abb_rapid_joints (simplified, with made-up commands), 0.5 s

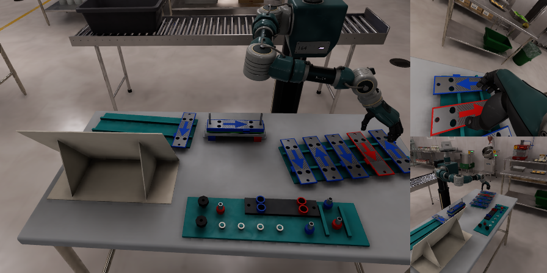R joints 88 13 -96 95 83 -47 20, 467 196 101, -12 4 -99, 40 92 -1, 68, tips 15 5 124, 21 88 126, 4 88 125, -12 88 122, -27 90 109. Torso joints 704. Base. Camera 1254 -326 751, -75 -8 -66, -7 100 -4
MoveAbsJ [87.7,13.5,-95.7,95.1,82.5,-47.1,19.7], v10, fine, tool0;
g_MoveTo 67.7;
Set_thumb [14.9,5.3,124.5];
Set_index [21.1,87.9,125.7];
Set_middle [4.2,88.0,125.2];
Set_ring [-12.5,88.5,121.8];
Set_little [-26.9,89.8,108.7];
Set_torso [703.9];
Set_base [0.0,0.0,0.0];

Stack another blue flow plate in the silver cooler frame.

MoveAbsJ [81.3,2.9,-90.6,76.9,99.1,-53.8,-17.9], v150, fine, tool0;
g_MoveTo 67.9;
Set_thumb [15.0,5.2,124.5];
Set_index [21.1,88.1,125.7];
Set_middle [4.2,88.6,125.1];
Set_ring [-12.4,88.7,121.8];
Set_little [-27.0,90.0,108.6];
Set_base [0.0,-0.1,0.0];
